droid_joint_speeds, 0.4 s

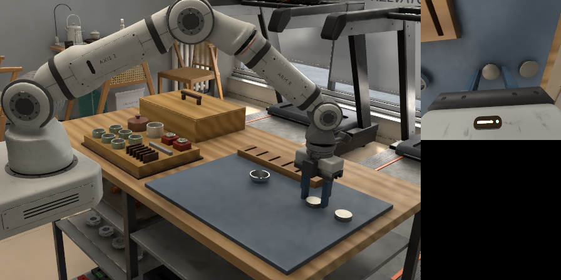R joints 42 57 72 0 50 -41, 553 -450 30, 0 0 -100, -3 -100 0, 49. Torso joints 504. Base. Camera -321 -987 554, 64 68 -35, 73 -68 2

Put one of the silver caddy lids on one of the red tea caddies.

[0.00, 0.01, 0.00, 0.00, -0.01, 0.00, 0.56, 0.000, 0.000, 0.000, 0.000]
